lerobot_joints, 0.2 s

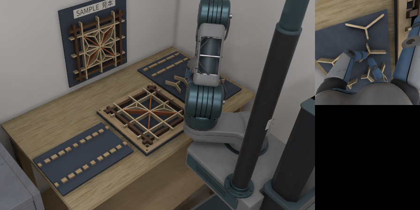R joints -50 93 25 112 0 43 -80, 433 -124 848, 0 0 -100, 80 60 0, 8, tips 0 -14 158, 129 0 133, 0 13 157, -126 0 136. Torso joints 560. Base. Camera -408 785 1759, 59 -49 -64, -60 -80 5
{"j1.pos": -50.0, "j2.pos": 93.4, "j3.pos": 25.1, "j4.pos": 111.7, "j5.pos": -0.1, "j6.pos": 43.1, "j7.pos": -79.9, "grip.pos": 5, "thumb_x.pos": 0.0, "thumb_y.pos": -13.7, "thumb_z.pos": 157.5, "index_x.pos": 128.9, "index_y.pos": 0.0, "index_z.pos": 133.2, "middle_x.pos": 0.0, "middle_y.pos": 13.3, "middle_z.pos": 157.3, "ring_x.pos": -125.7, "ring_y.pos": 0.0, "ring_z.pos": 135.9, "t1.pos": 560.0, "forward.pos": 0.0, "left.pos": 0.0, "turn_left.pos": 0.0}

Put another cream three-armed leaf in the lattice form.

{"j1.pos": -49.9, "j2.pos": 93.3, "j3.pos": 25.9, "j4.pos": 111.9, "j5.pos": -0.1, "j6.pos": 42.1, "j7.pos": -79.9, "grip.pos": 5, "thumb_x.pos": 0.0, "thumb_y.pos": -13.6, "thumb_z.pos": 157.5, "index_x.pos": 128.4, "index_y.pos": 0.0, "index_z.pos": 132.7, "middle_x.pos": 0.0, "middle_y.pos": 13.1, "middle_z.pos": 157.0, "ring_x.pos": -125.5, "ring_y.pos": 0.0, "ring_z.pos": 136.3, "t1.pos": 559.9, "forward.pos": 0.1, "left.pos": 0.0, "turn_left.pos": 0.0}
